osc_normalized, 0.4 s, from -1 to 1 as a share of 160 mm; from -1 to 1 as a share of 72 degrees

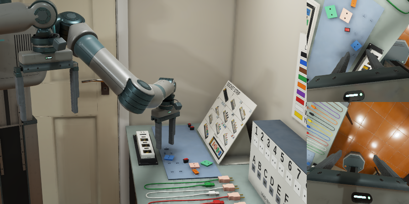R 626 -14 434, 0 0 -100, 0 -100 0, 128. L 227 592 73, 0 0 -100, 24 -97 0, 65. Base. Camera 1716 -318 803, -83 47 -30, 49 87 1

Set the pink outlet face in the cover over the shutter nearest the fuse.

[0.000, 0.000, 0.000, 0.000, 0.000, 0.000, -1.00, 0.488, 0.198, -0.020, -0.001, 0.007, 0.442, -0.02, 0.000, 0.000, 0.000]
